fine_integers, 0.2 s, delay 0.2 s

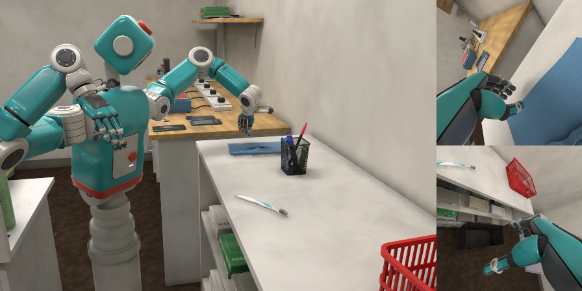R 289 -211 194, 0 0 -100, 100 0 0, 63, tips 10 -8 81, 14 69 82, 3 70 83, -8 70 80, -19 69 68. L 239 440 44, 0 0 -100, 64 -77 0, 18, tips 10 -17 82, 14 -45 82, 3 -45 83, -9 -45 81, -18 -46 72. Camera 847 -656 409, -53 79 -32, 83 56 0
28880,-21096,19438,-22202,-22181,17,6340,983,-763,8132,1394,6943,8211,260,6985,8272,-829,7007,8028,-1858,6865,6761,23870,43970,4448,-29525,-10714,-51,1793,969,-1697,8206,1360,-4465,8249,256,-4495,8293,-876,-4492,8054,-1850,-4632,7165

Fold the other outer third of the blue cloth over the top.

28876,-21100,19434,-22202,-22180,16,6340,982,-761,8133,1394,6941,8211,259,6984,8273,-830,7005,8029,-1858,6863,6762,23863,44051,4072,-29488,-10743,-47,1759,985,-1654,8187,1358,-4430,8243,257,-4445,8289,-874,-4497,8052,-1844,-4593,7166
